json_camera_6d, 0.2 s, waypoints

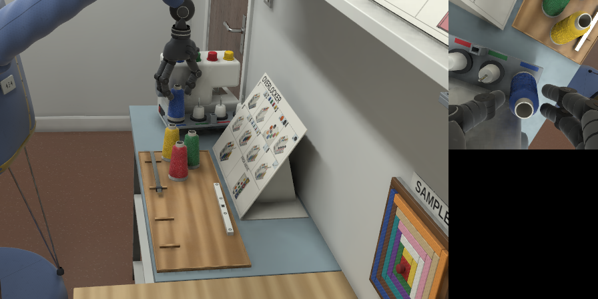R -148 -189 2005, -8 89 44, -81 20 -55, 52, tips 0 -38 176, 15 36 178, -15 37 178. Base. Camera 905, 8 -89 -45
{"arm": {"position": [-0.148, -0.189, 2.005], "rotation": [0.575, 0.405, -0.711, -0.814, 0.198, -0.546], "gripper": 0.052, "thumb": [0.000, -0.038, 0.176], "index": [0.015, 0.036, 0.178], "middle": [-0.015, 0.037, 0.178]}, "base": [0.000, 0.000, 0.000]}

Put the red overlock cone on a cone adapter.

{"arm": {"position": [-0.148, -0.190, 2.004], "rotation": [0.575, 0.405, -0.711, -0.814, 0.198, -0.546], "gripper": 0.052, "thumb": [0.000, -0.038, 0.176], "index": [0.015, 0.036, 0.178], "middle": [-0.015, 0.037, 0.178]}, "base": [0.000, 0.000, 0.000]}
